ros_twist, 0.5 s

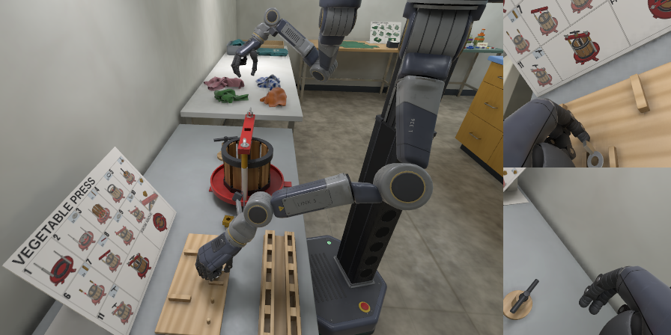R 340 -460 363, 0 0 -100, 99 12 0, 46, tips 15 16 124, 24 77 125, 7 77 125, -10 40 66, -22 39 60. L 549 263 36, 0 0 -100, -100 -10 0, 29, tips 15 -17 124, 15 -78 126, 6 -44 74, -10 -41 66, -21 -39 59. Base. Camera 548 718 666, -17 -82 -55, -98 19 1

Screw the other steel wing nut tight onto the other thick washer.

right_twist: {linear: {x: 0.000, y: 0.000, z: 0.000}, angular: {x: 0.00, y: 0.00, z: 0.00}}
right_gripper: {position: 0.046}
right_thumb: {thumb_x: 0.000, thumb_y: 0.000, thumb_z: 0.000}
right_index: {index_x: 0.000, index_y: 0.000, index_z: 0.000}
right_middle: {middle_x: 0.000, middle_y: 0.000, middle_z: 0.000}
right_ring: {ring_x: 0.000, ring_y: 0.000, ring_z: 0.000}
right_little: {little_x: 0.000, little_y: 0.000, little_z: 0.000}
left_twist: {linear: {x: 0.001, y: 0.001, z: -0.004}, angular: {x: 0.00, y: 0.00, z: 0.00}}
left_gripper: {position: 0.012}
left_thumb: {thumb_x: 0.002, thumb_y: -0.019, thumb_z: -0.004}
left_index: {index_x: 0.002, index_y: 0.018, index_z: -0.004}
left_middle: {middle_x: 0.001, middle_y: 0.000, middle_z: -0.006}
left_ring: {ring_x: 0.000, ring_y: 0.000, ring_z: -0.006}
left_little: {little_x: 0.002, little_y: -0.002, little_z: -0.003}
cmd_vel: {linear: {x: 0.000, y: 0.000}, angular: {z: 0.000}}
